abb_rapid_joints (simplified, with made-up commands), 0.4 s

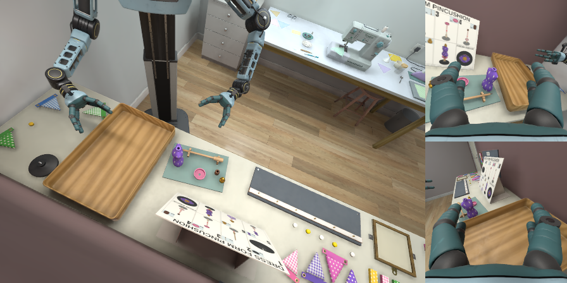R joints -7 15 13 87 93 -53 12, 522 -254 255, 74 63 -24, 61 -78 -15, 112, tips 19 -66 131, 19 66 131, -19 66 131, -19 -66 131. L joints 24 62 -67 83 23 38 140, 506 234 262, 66 -74 -14, -67 -66 34, 112, tips 19 66 131, 19 -66 131, -19 -66 131, -19 66 131. Torso joints 940. Base. Camera 1041 45 937, -49 21 -85, 14 98 16
T_ROB_R: MoveAbsJ [-6.7,15.4,13.1,87.3,93.4,-53.3,12.1], v10, fine, tool0;
T_ROB_R: g_MoveTo 111.7;
T_ROB_R: Set_thumb [18.6,-65.9,131.2];
T_ROB_R: Set_index [18.6,65.7,131.2];
T_ROB_R: Set_middle [-18.6,65.7,131.2];
T_ROB_R: Set_ring [-18.6,-65.7,131.2];
T_ROB_L: MoveAbsJ [24.1,62.3,-67.4,83.0,23.0,38.0,139.8], v10, fine, tool0;
T_ROB_L: g_MoveTo 111.7;
T_ROB_L: Set_thumb [18.6,66.1,131.0];
T_ROB_L: Set_index [18.6,-66.2,131.0];
T_ROB_L: Set_middle [-18.6,-66.2,131.0];
T_ROB_L: Set_ring [-18.6,66.2,131.0];
Set_torso [940.4];
Set_base [0.0,0.0,0.0];

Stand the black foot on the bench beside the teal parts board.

T_ROB_R: MoveAbsJ [1.3,25.4,13.2,77.6,84.8,-51.1,31.4], v300, fine, tool0;
T_ROB_L: MoveAbsJ [24.1,62.3,-67.3,83.1,23.0,38.1,139.8], v10, fine, tool0;
Set_base [-0.1,0.0,0.0];
